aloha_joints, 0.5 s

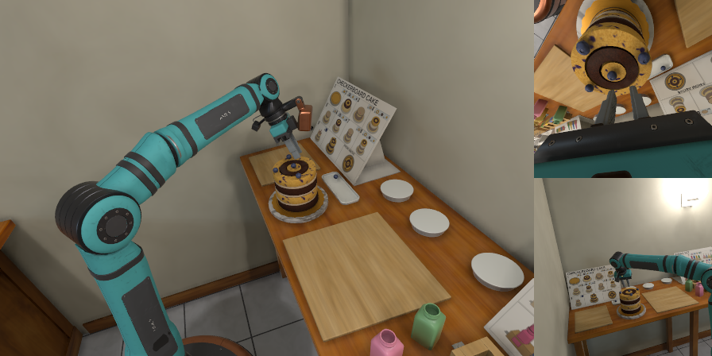R joints -6 1 89 -23 85 66, 692 -20 201, 13 -37 -92, 86 50 -8, 25. Base. Camera 39 -569 702, 56 61 -56, 65 -74 -16
[-0.103, 0.018, 1.553, -0.394, 1.482, 1.149, 0.22, 0.000, 0.000, 0.000]

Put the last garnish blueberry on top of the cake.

[-0.027, 0.192, 1.351, -0.268, 1.569, 1.450, 0.22, 0.000, 0.000, 0.000]
